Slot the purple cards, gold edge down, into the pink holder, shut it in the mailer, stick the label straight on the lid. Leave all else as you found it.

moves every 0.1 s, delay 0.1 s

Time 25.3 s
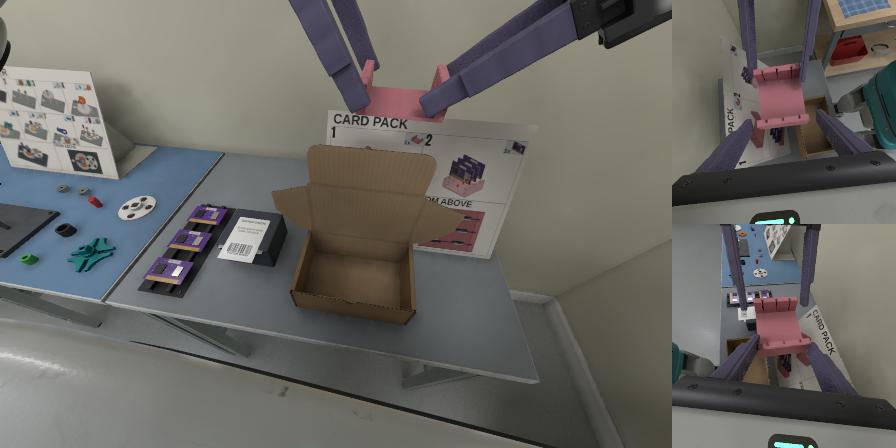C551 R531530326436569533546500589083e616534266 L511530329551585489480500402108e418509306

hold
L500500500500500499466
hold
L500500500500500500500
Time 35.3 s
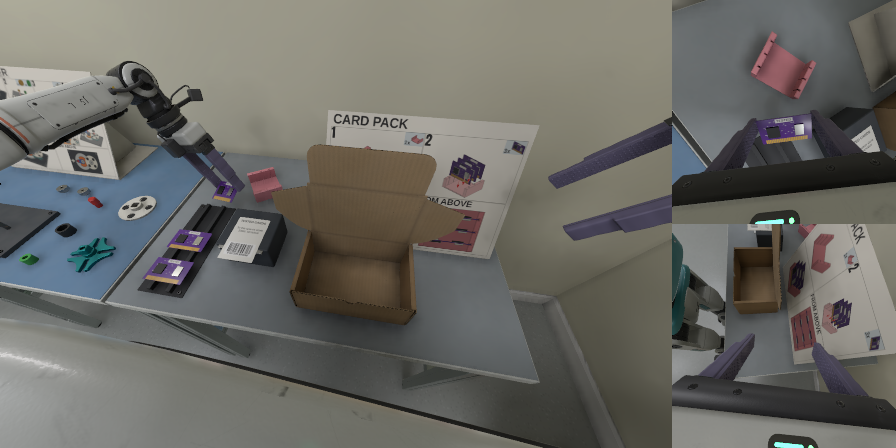C551 R584562308450585520537500593100e634545233 L429605367537593502581468451091e386539293

L520490517521511482500e489508487
L519490517523509483500
L520490517525507484500
L520490518525507484500
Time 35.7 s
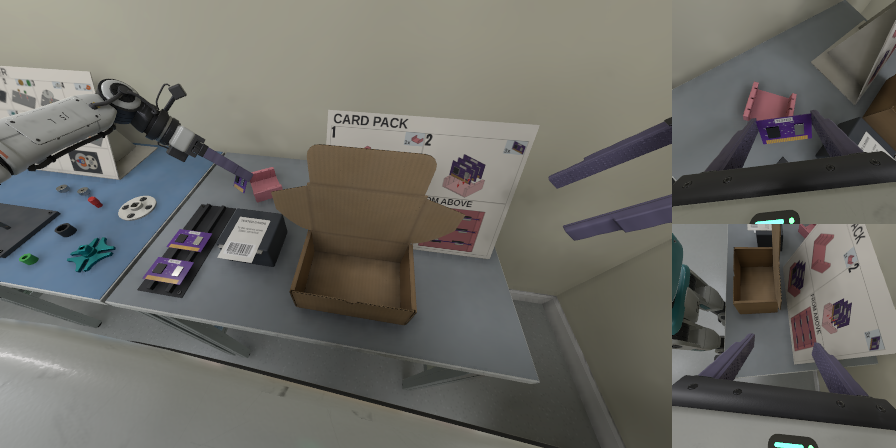C551 R584562308450585520537500593100e634545233 L438600374564575519561467428091e382543288

L522490518525507484500
L522492518525506485500
L521495516524506487500
L518499514521505488500
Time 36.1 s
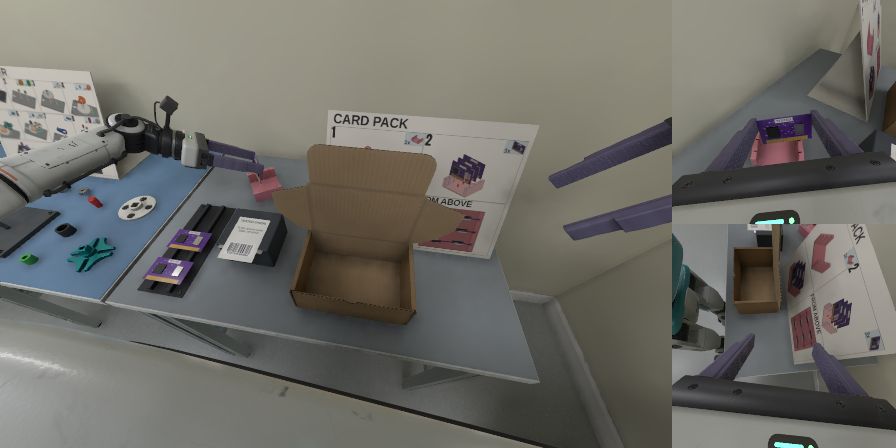C551 R584562308450585520537500593100e634545233 L447596382581547536547485413091e382552285

L512509509514503492500
L506517504507501496500
L502512501
hold
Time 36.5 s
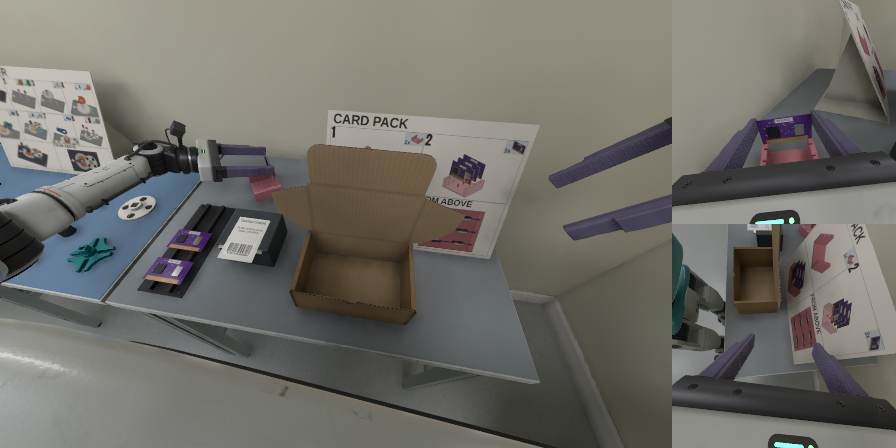C551 R584562308450585520537500593100e634545233 L453599387588527540541500409091e387562287

hold
hold
hold
L499502500
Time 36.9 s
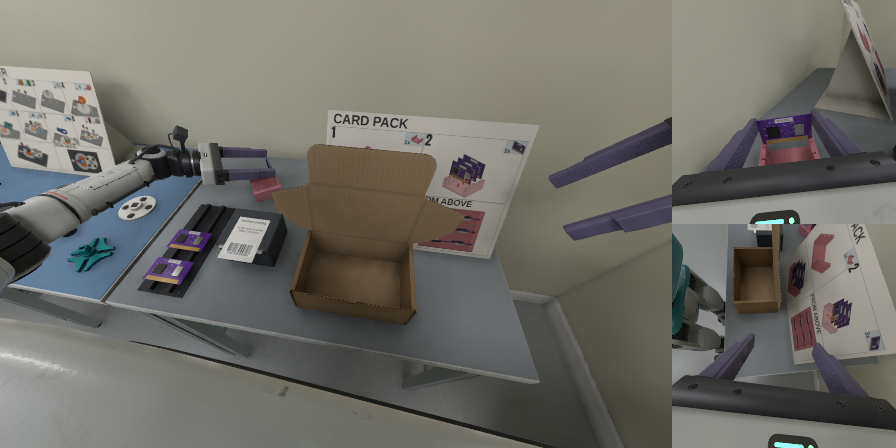C551 R584562308450585520537500593100e634545233 L453600387588527540541500409091e388563287

L499504499
L500505499
L500505500
L501504500
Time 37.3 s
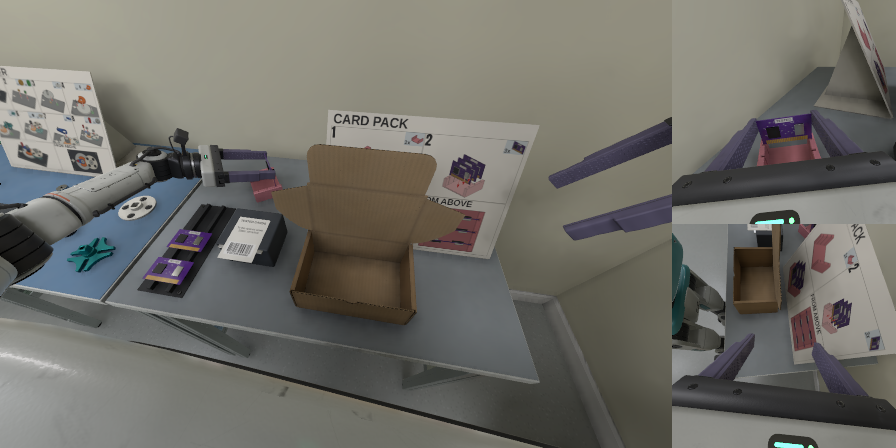C551 R584562308450585520537500593100e634545233 L452602387588527540541500409091e388563287

L502504501
L501508500
L499512499
L499515500
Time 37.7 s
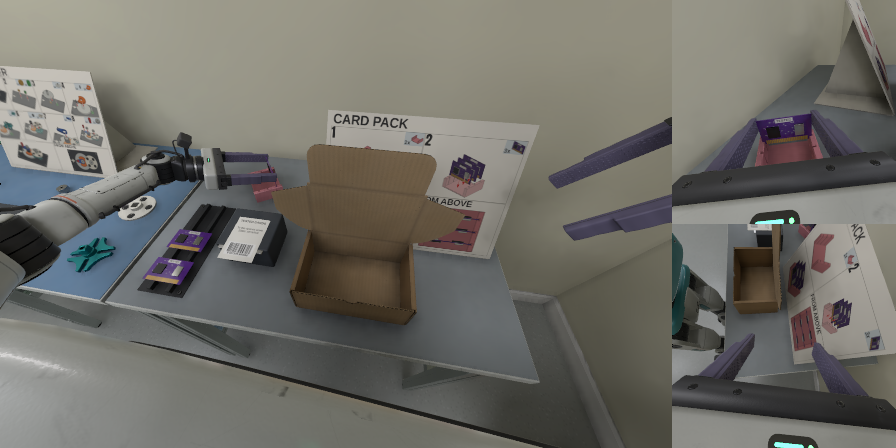C551 R584562308450585520537500593100e634545233 L453605387588527540541500409091e389565288

L500517500
L500511500
hold
hold
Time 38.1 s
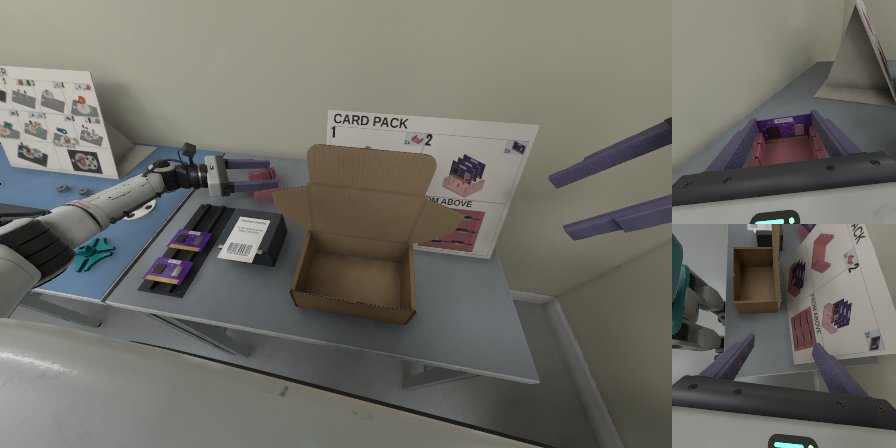C551 R584562308450585520537500593100e634545233 L453610387588527540541500409091e392568289

L500501500500500501515
hold
hold
hold
L499498499
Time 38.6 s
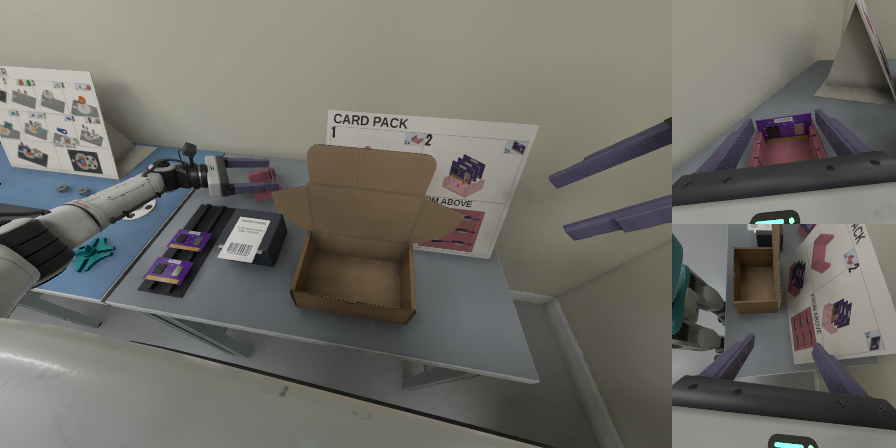C551 R584562308450585520537500593100e634545233 L453610387587528540541500409106e392567289

L494488496498500501500
L488479491495500502500
L482482484487499506500
L479492477480498510500
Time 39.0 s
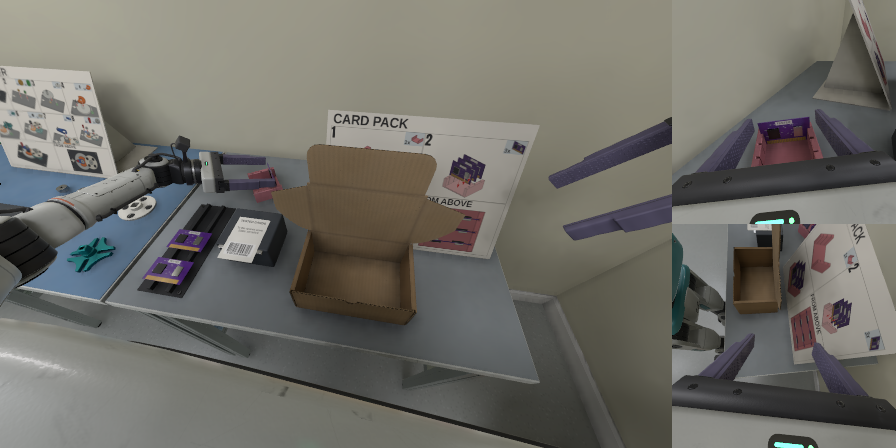C551 R584562308450585520537500593100e634545233 L450606385587531539542498409106e387564286

L478499474476497513500
L478503473474497514500
L478503474474497514500e496476503
L479503475474497513500
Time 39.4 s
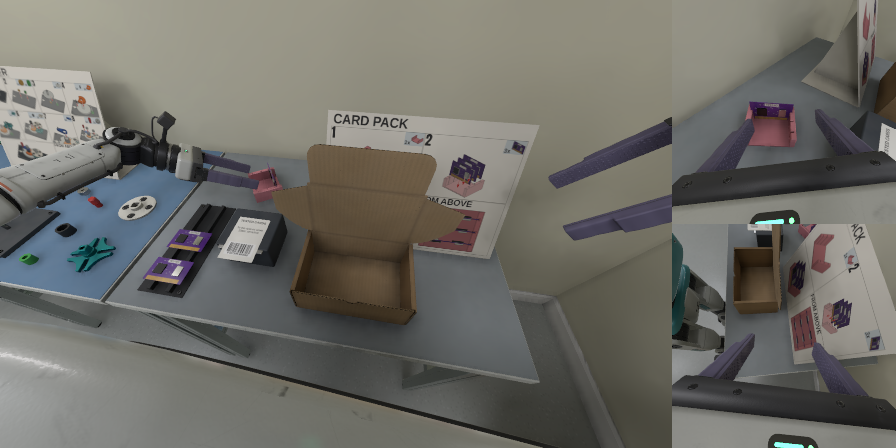C551 R584562308450585520537500593100e634545233 L440604374577557527548475416106e379551282

L480503476473497514500
L482503477474497515500
L483503478476495516500
L482504478478494518500
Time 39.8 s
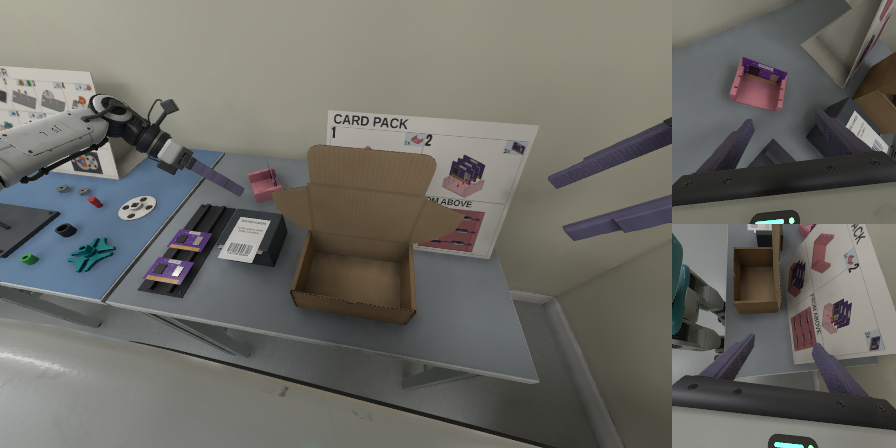C551 R584562308451585520537500593100e634545233 L432605364564576507558458431106e381544286

L481504479480493520500
L481505480482491522500
L482505480484491523500
L482505480484491523500
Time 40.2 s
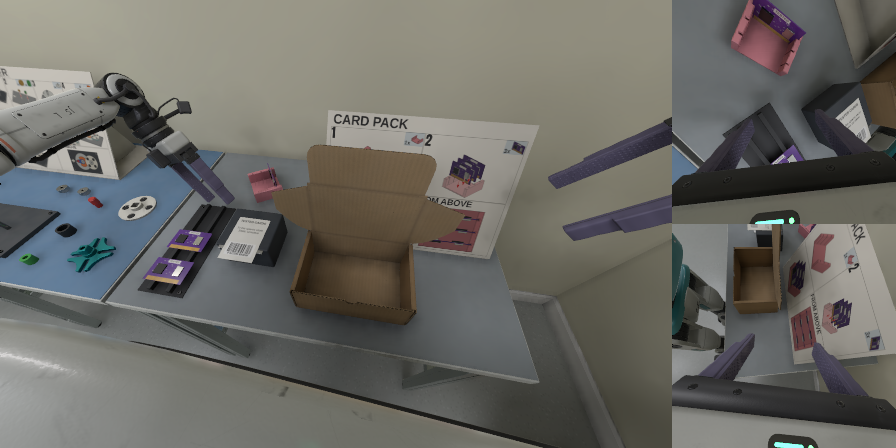C551 R584562308451585520537500593100e634545233 L423608354537591483580459455106e385540291

L482505480484491523500
L482504479484491523500
L482504478484491524500
L483504480485491522500
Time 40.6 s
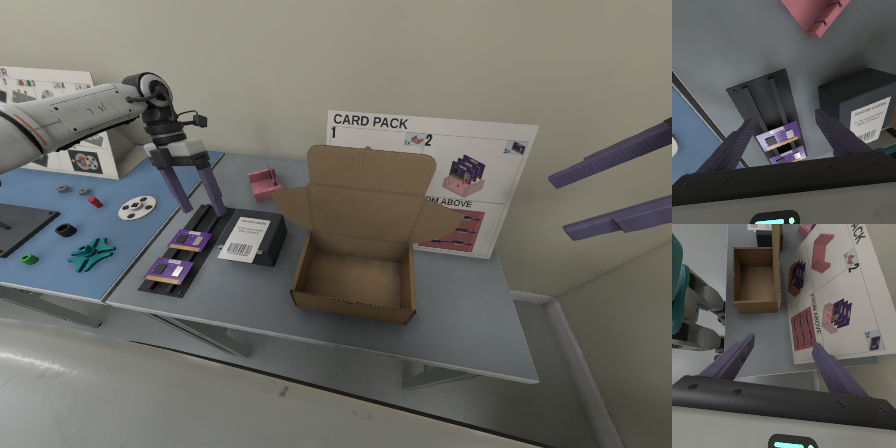C551 R584562308451585520537500593100e634545233 L415610344508593464595482475106e391538297

L490502487491495513500
L497501495497499504500
hold
hold
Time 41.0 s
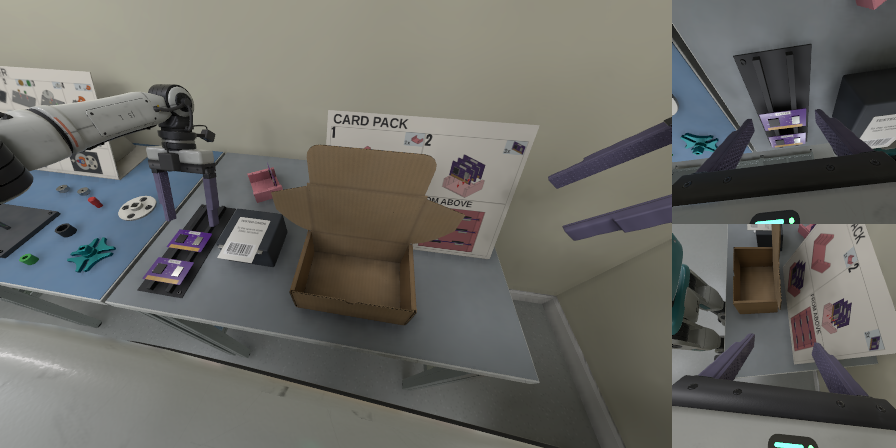C551 R584562308451585520537500593100e634545233 L410611338493587451599500485106e395539300

L499512494e495500496
L497522488
L497520488
L498513492
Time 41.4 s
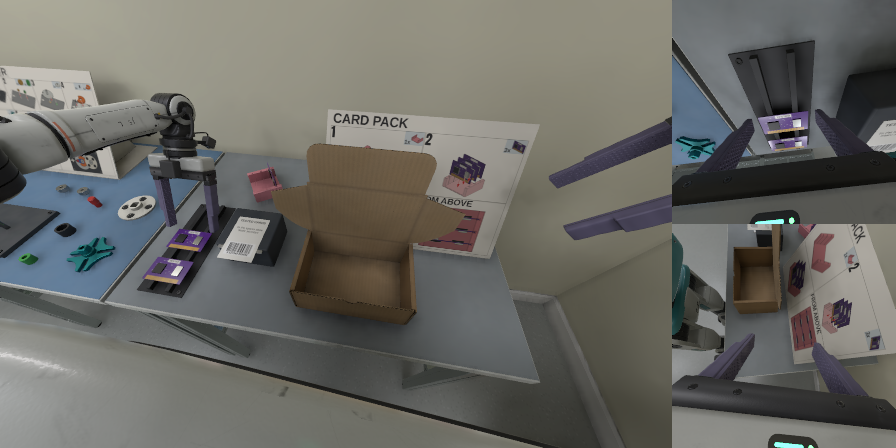C551 R584562308450585520537500593100e634544233 L409615336492587451599500485106e393539299

L499507496
L500502499
hold
L500499501500500500479
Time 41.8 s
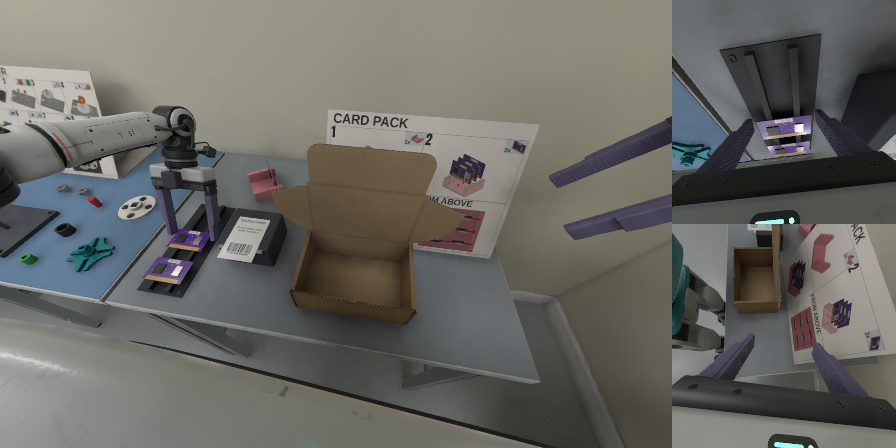C551 R584562308450585520537500593100e634544233 L409619334493587451599500485106e392541298

hold
L501500500
hold
hold
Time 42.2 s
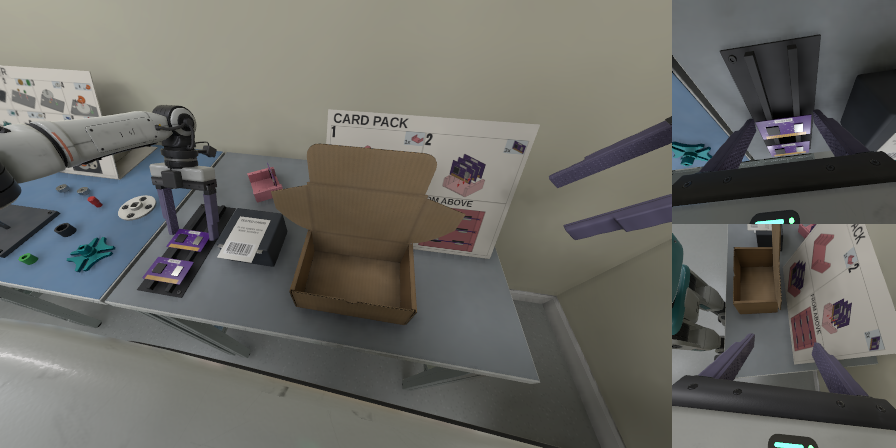C551 R584562308450585520537500593100e634544233 L409619334492587451599500485092e392541298

hold
hold
L500500500500500500492
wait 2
L501487502501501499500
L503475507502502497500
L511474519507505490500
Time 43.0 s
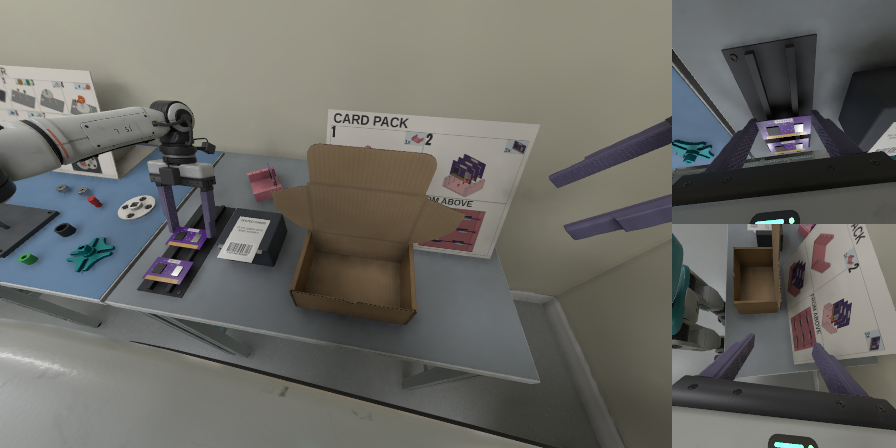C551 R584562308450585520537500593100e634544233 L410615335493587452599499484091e392540297

L519481531512508484500
L523486536515511480500
L524488536516512478500
L523490532516511477500
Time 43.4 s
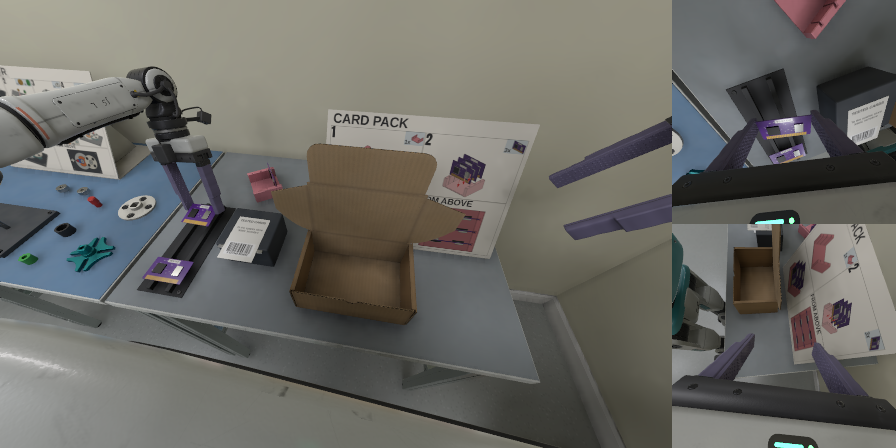C551 R584562308450585520537500593100e634544233 L418607348511594469592479468091e391537297

L522491529517511477500
L521492527518511478500
L520492526520510480500
L520492525522510482500
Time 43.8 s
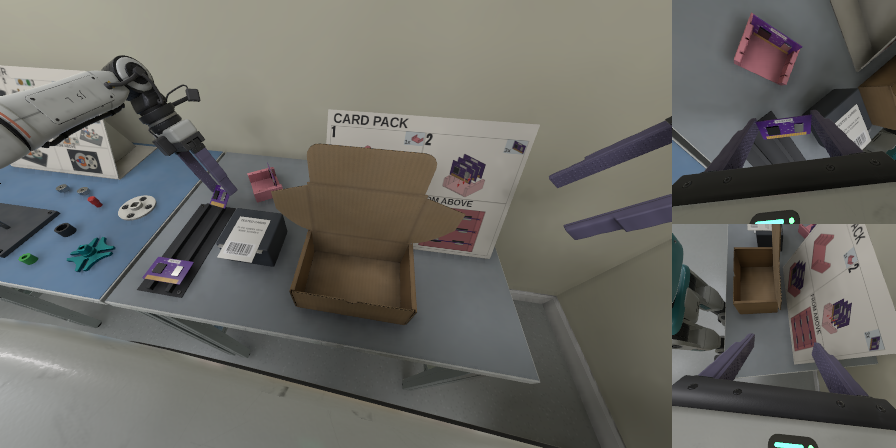C551 R584562308450585520537500593100e634544233 L428603361539591489574462445091e388539295

L519492524524509484500
L519492524525508485500
L519492524526508486500
L520491523526508486500
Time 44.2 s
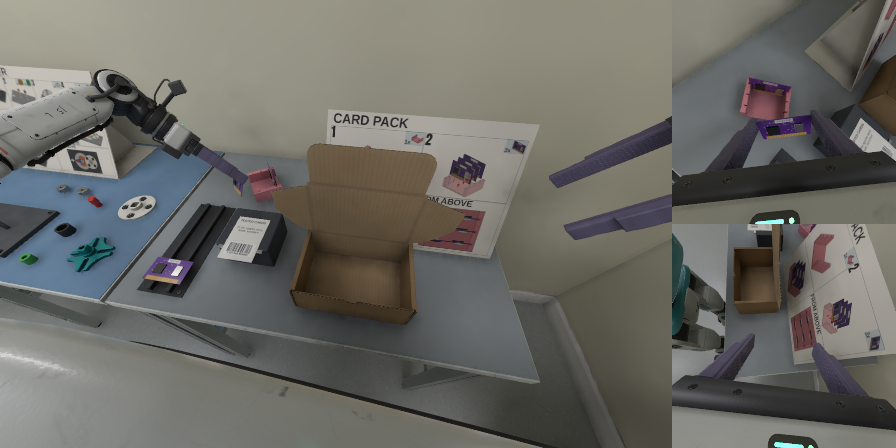C551 R584562308450585520537500593100e634544233 L436599372560579514556471423091e383543289

L520491523525507487500e496510493
L519493522524506488500
L517497519521506489500
R500501500 L510508512514504493500
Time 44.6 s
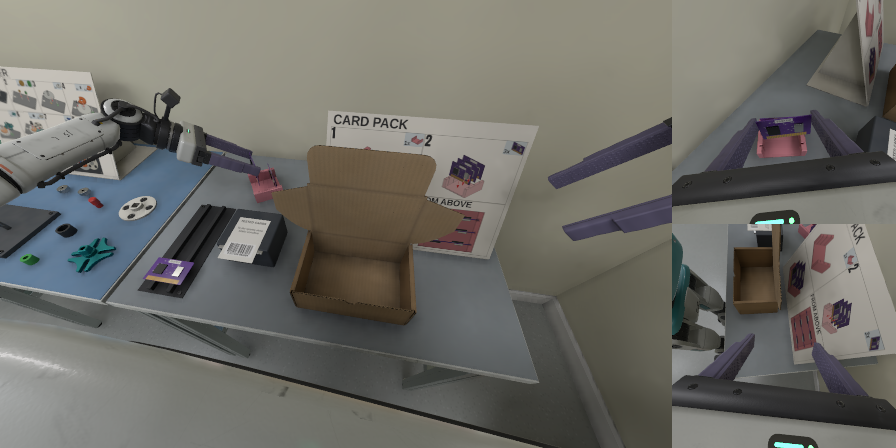C551 R584562308450585520537500593100e634545233 L445596382575557533544493410091e381548286

L504516506507501497500
L502512501
hold
hold
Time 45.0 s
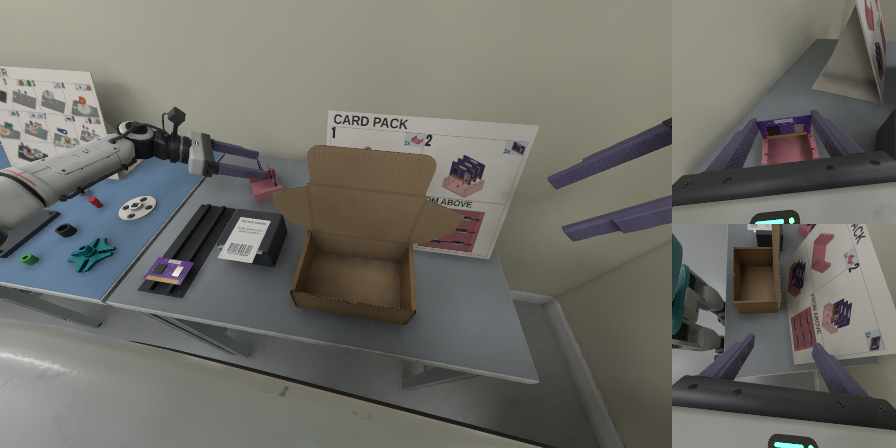C551 R584562308450585520537500593100e634545232 L447601384579550536542500409091e383554286

hold
L500503499
L500505498
L500506499500500499500
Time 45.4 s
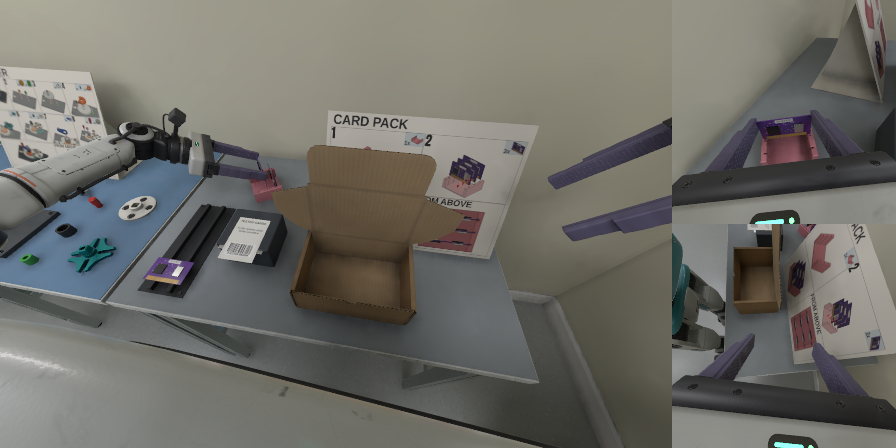C551 R584562308450585520537500593100e634545232 L447601384579550536542500409091e383554286

L500507500
L500510500
L500513500
L500516500
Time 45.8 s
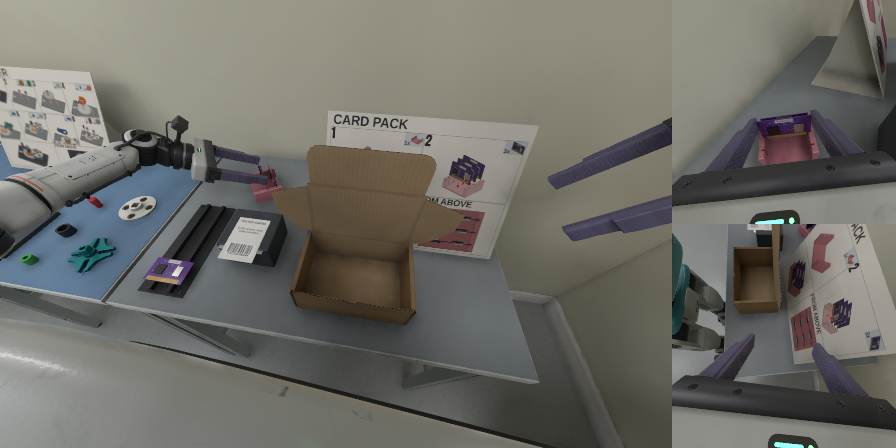C551 R584562308450585520537500593100e634545232 L447605383579550536542500409091e384556286

L500517500
L500511500
hold
L500501500500500501500
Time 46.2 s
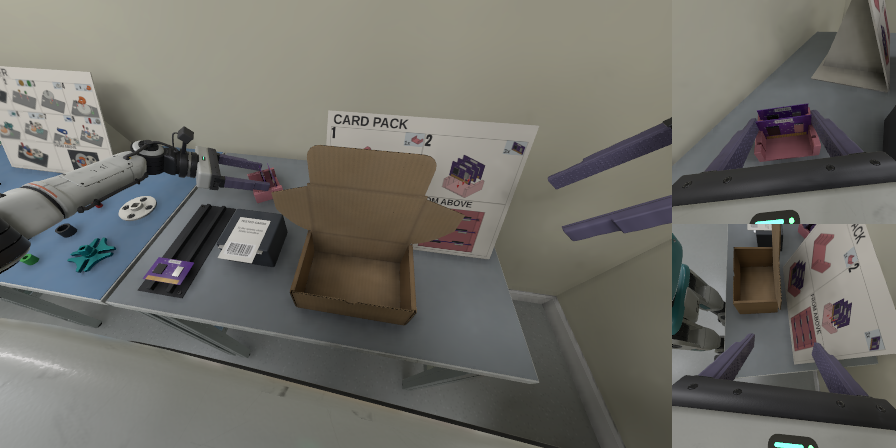C551 R584562308450585520537500593100e634545232 L447611384579549536542500409091e385559287

hold
L500501500500500500515
hold
hold
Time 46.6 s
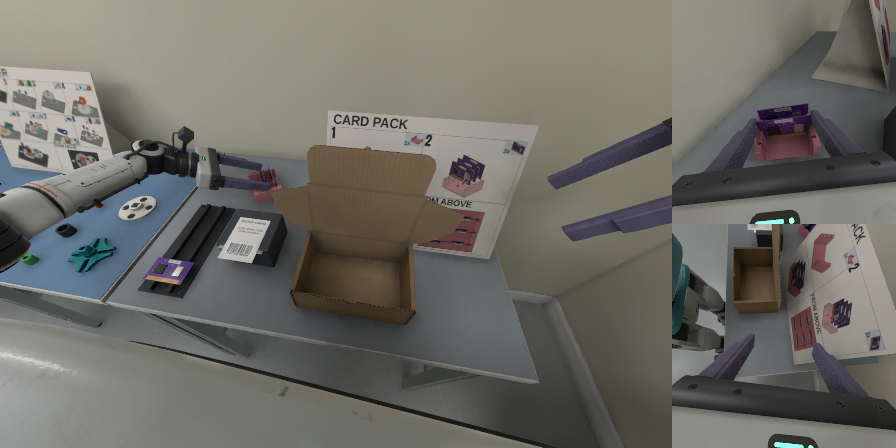C551 R584562308450585520537500593100e634545233 L447611384579549536542500409095e385558287

hold
L500497499
L495486496499500501500
L489477493496499502500
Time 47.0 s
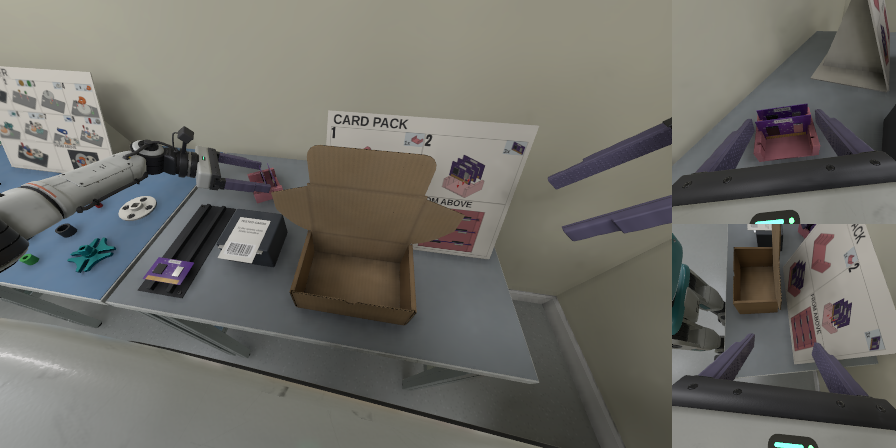C551 R584562308450585520537500593100e634545232 L446610383579550536542499409106e385558287

L485483485488497506500
L484495477480495510500
L482502473475493511500
L481504470473492512500
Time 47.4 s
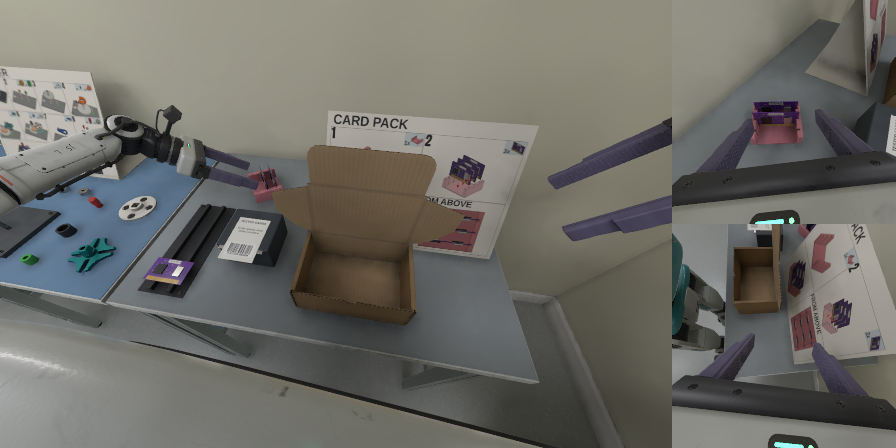C551 R584562308450585520537500593100e634545233 L440604375571565528548485414106e380550284

L481504468473492513500
L481503467474493513500
L480503467474492513500
L479503466474491514500
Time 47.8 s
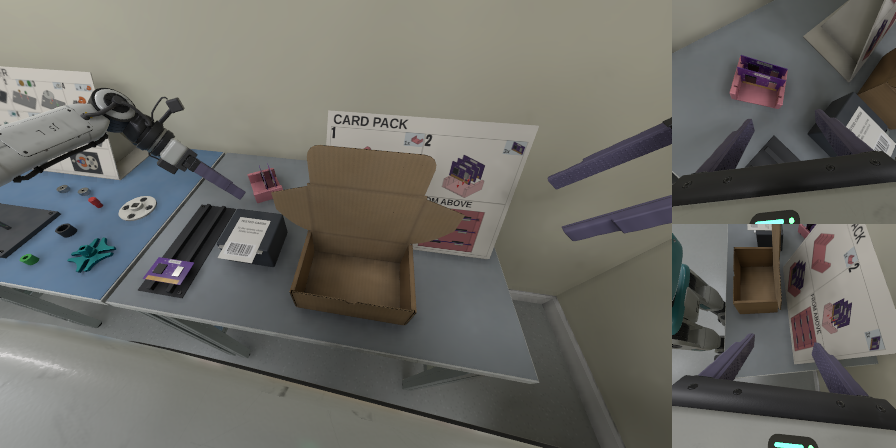C551 R584562308450585520537500593100e634545233 L431606361554584505563464431106e379544284

L479503465477490517500e503489506
L478504464480490519500
L477504462481489521500
L477504461482488522500
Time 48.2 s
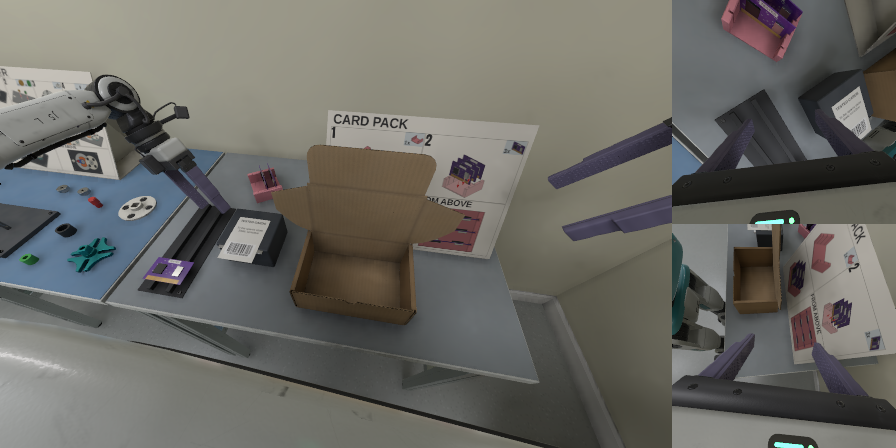C551 R584562308450585520537500593100e634545233 L423607348535593485580462453106e380540285

L476504460483488522500
L475505458483489522500
L475506456482489522500
L477506457483489521500
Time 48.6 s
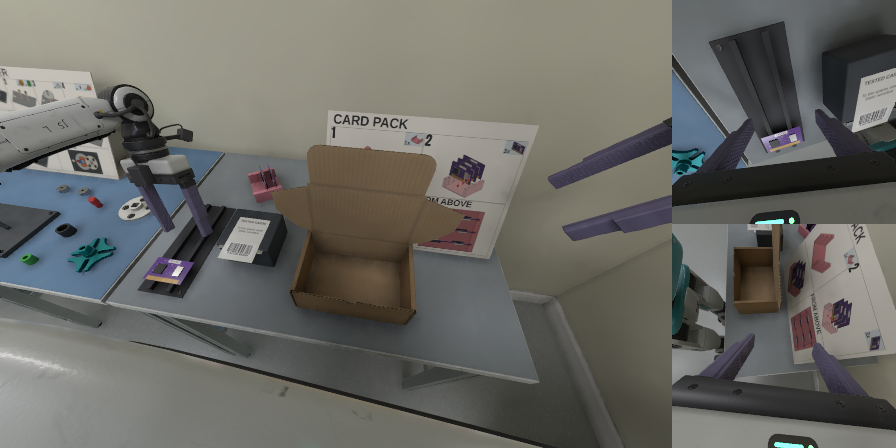C551 R584562308450585520537500593100e634545233 L410609327505592462597487479106e379538284

L486504473490493513500
hold
hold
hold
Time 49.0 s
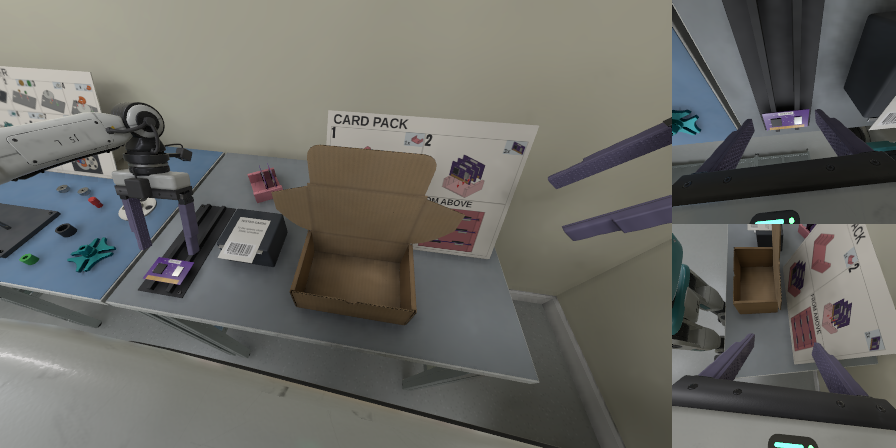C551 R584562308450585520537500593100e634545233 L405611318494587451599500489106e379539284

L500500500
L500502499
L501512493500503500500
L502521487500505500500
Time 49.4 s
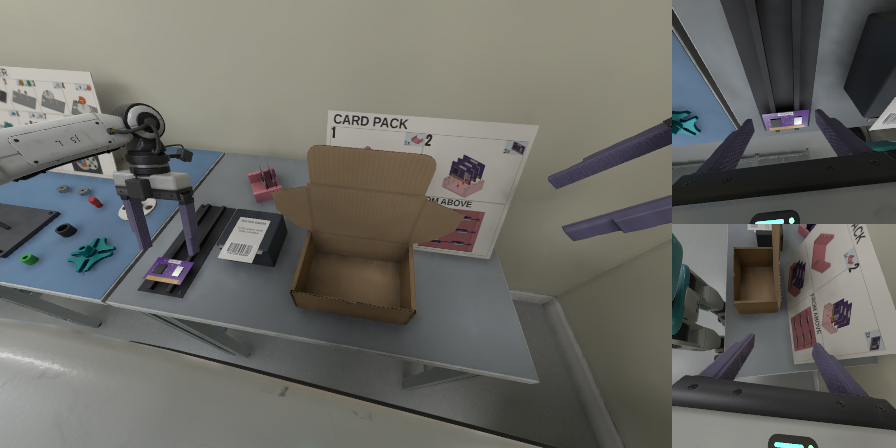C551 R584562308450585520537500593100e634545233 L406612318494587451599500488106e379539284

L501520488
L500513492500501500500
L500506496
hold
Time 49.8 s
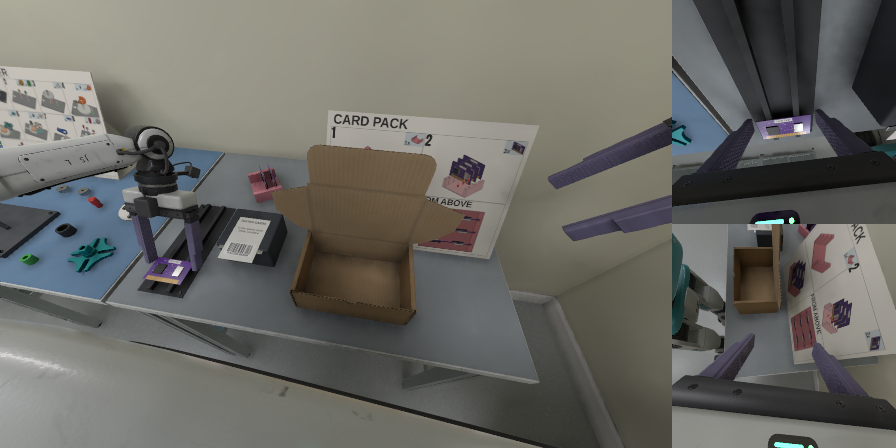C551 R584562308450585520537500593100e634545233 L406619313492587451599500484106e378541282

hold
L500500500500500500479
hold
hold
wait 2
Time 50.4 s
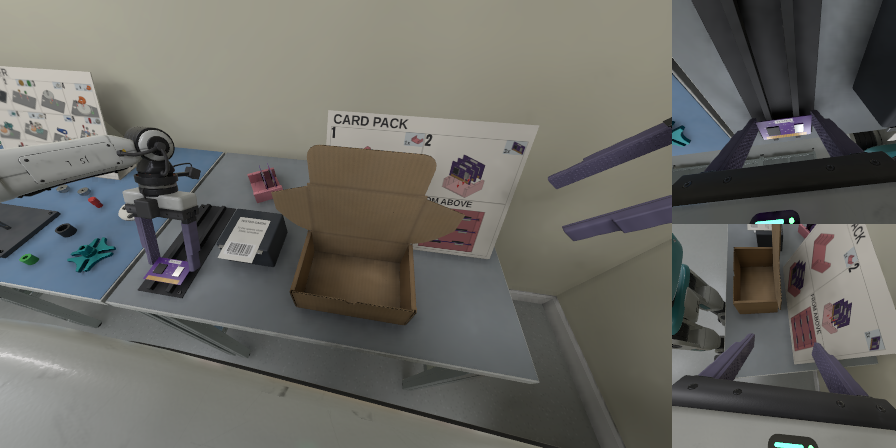C551 R584562308450585520537500593100e634545233 L406619313492587451599500484091e377541282

hold
L500500501500500500492
hold
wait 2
L501486501500500499500
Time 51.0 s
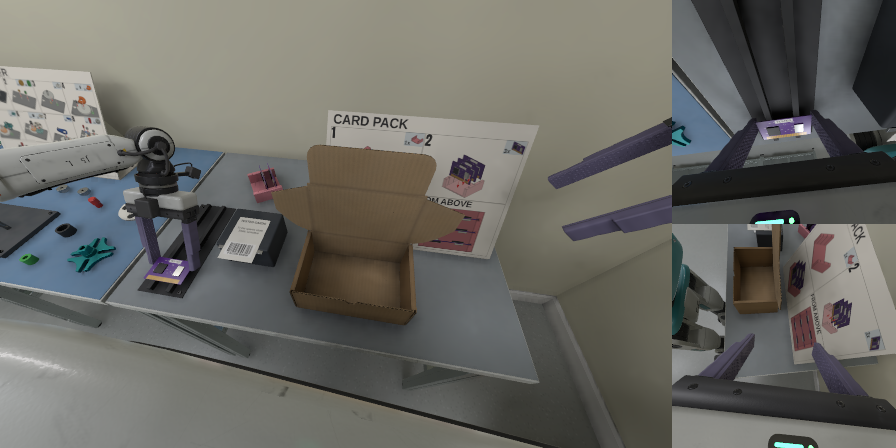C551 R584562308450585520537500593100e634545233 L406619313492587451599500484091e378541282

L503474506502501497500
L510475521507505490500e499491500
L518483536512509483500e501491503
L522488544515510480500
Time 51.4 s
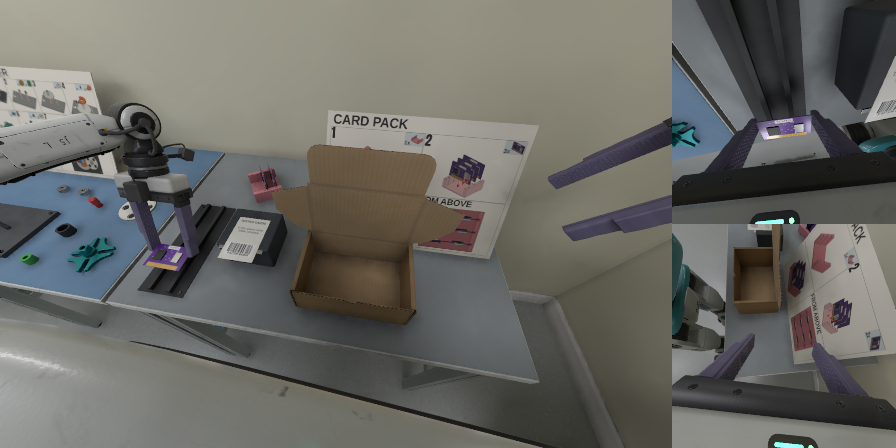C551 R584562308450585520537500593100e634545233 L409610320499591458597491478091e377539281

L522490544516511478500
L521490541517512477500
L520491539517511477500
L519491538518511478500
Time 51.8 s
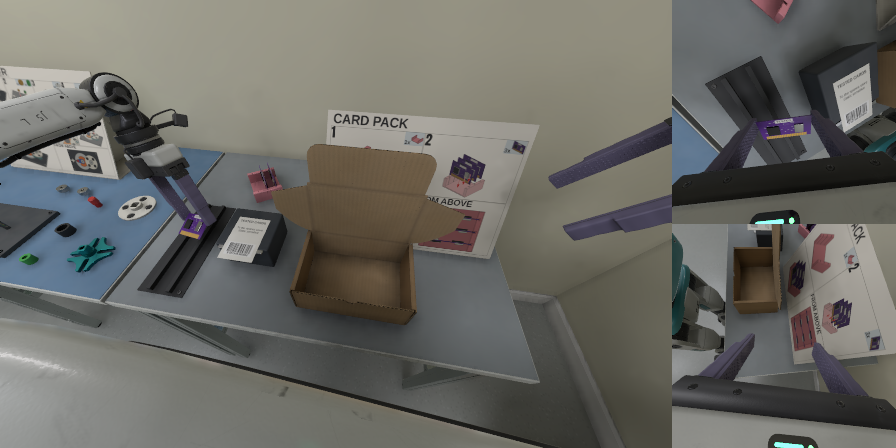C551 R584562308450585520537500593100e634545233 L419605338525594479584468457091e377537282

L519492537519511479500
L518492536522510482500
L518492536524508484500
L518491536526507486500
